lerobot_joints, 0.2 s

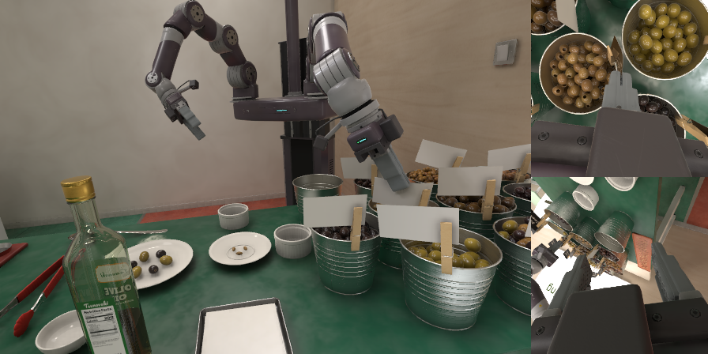R joints 3 33 22 96 62 56 -14, 456 -45 270, -3 73 -68, -61 -55 -57, 72. L joints 29 73 3 44 146 -61 -101, 516 569 199, -18 46 -87, 98 7 -17, 0. Torso joints 769. Camera 1052 690 376, -75 -60 -29, -61 79 -7
{"right_j1.pos": 2.9, "right_j2.pos": 32.5, "right_j3.pos": 21.8, "right_j4.pos": 95.7, "right_j5.pos": 61.6, "right_j6.pos": 56.0, "right_j7.pos": -14.3, "right_grip.pos": 77, "left_j1.pos": 29.3, "left_j2.pos": 72.6, "left_j3.pos": 2.8, "left_j4.pos": 43.6, "left_j5.pos": 146.3, "left_j6.pos": -61.5, "left_j7.pos": -100.9, "left_grip.pos": 0, "t1.pos": 768.6}

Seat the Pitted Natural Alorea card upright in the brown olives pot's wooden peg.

{"right_j1.pos": 2.9, "right_j2.pos": 32.5, "right_j3.pos": 21.8, "right_j4.pos": 95.7, "right_j5.pos": 61.6, "right_j6.pos": 56.0, "right_j7.pos": -14.3, "right_grip.pos": 77, "left_j1.pos": 29.3, "left_j2.pos": 72.7, "left_j3.pos": 2.7, "left_j4.pos": 43.5, "left_j5.pos": 146.4, "left_j6.pos": -61.6, "left_j7.pos": -101.1, "left_grip.pos": 0, "t1.pos": 768.6}
